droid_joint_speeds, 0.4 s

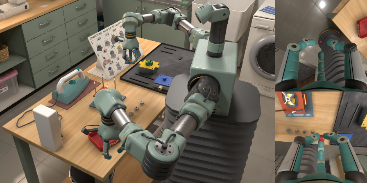R joints 97 52 -88 107 -124 119 -36, 473 -275 226, 0 0 -100, -63 -77 0, 9, tips 0 -11 146, 12 7 146, -11 6 147. L joints 118 82 -107 127 -121 119 -28, 337 401 223, 0 0 -100, 84 -54 0, 37, tips 0 27 146, 23 -13 146, -23 -13 146. Torso joints 431. Base. Camera 14 1153 1060, 23 -79 -57, -96 -28 0

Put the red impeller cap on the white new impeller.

[-0.13, -0.61, -0.05, -0.77, -0.04, -0.17, -0.08, 1.00, 0.000, 0.006, -0.004, -0.003, -0.002, -0.003, 0.010, -0.005, -0.006, 0.00, 0.00, 0.00, 0.00, 0.00, 0.00, 0.00, 0.74, 0.000, 0.000, 0.000, 0.000, 0.000, 0.000, 0.000, 0.000, 0.000, 0.000, 0.000, 0.000, 0.000]
